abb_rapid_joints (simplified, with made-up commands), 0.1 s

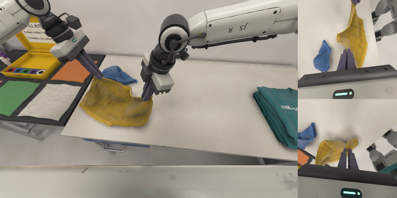R joints 111 22 -108 108 -76 59 -31, 409 14 994, 6 27 -96, -92 -36 -16, 6. L joints 83 49 -70 89 99 -94 -58, 505 219 1026, -1 -31 -95, -99 14 -3, 3. Torso joints 392. Base. Head 0 54. Camera 143 0 1351, 58 0 -81, 0 -100 0
T_ROB_R: MoveAbsJ [110.6,21.9,-108.0,108.0,-75.8,59.2,-31.0], v10, fine, tool0;
T_ROB_R: g_MoveTo 6.3;
T_ROB_L: MoveAbsJ [83.1,49.0,-69.8,88.7,99.4,-93.8,-57.8], v10, fine, tool0;
T_ROB_L: g_MoveTo 2.8;
Set_torso [392.5];
Set_base [0.0,0.0,0.0];
Set_head [-0.1,54.4];

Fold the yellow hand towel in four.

T_ROB_R: MoveAbsJ [114.0,26.7,-107.1,109.9,-73.2,61.7,-29.7], v300, fine, tool0;
T_ROB_R: g_MoveTo 1.3;
T_ROB_L: MoveAbsJ [85.2,49.4,-68.3,91.0,100.1,-94.7,-54.0], v150, fine, tool0;
T_ROB_L: g_MoveTo 0.0;
Set_head [0.1,54.4];
